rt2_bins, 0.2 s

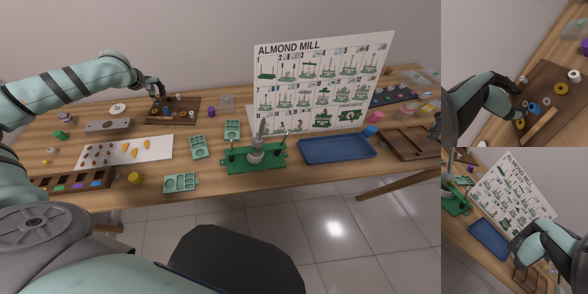R 442 -297 232, -2 -1 -100, 92 39 -2, 0, tips 18 37 68, 14 41 104, 5 37 62. L 561 419 98, 4 -1 -100, -99 -13 -4, 35, tips 13 -16 105, 20 -63 105, 5 -63 105. Base. Head 17 46. Camera 171 24 470, 51 21 -84, 29 -96 -6

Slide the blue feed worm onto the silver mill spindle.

0 128 128 128 128 128 128 255 128 128 128 128 128 128 128 128 128 129 130 125 129 128 129 144 128 128 128 128 128 128 128 128 128 128 128 128 128 128
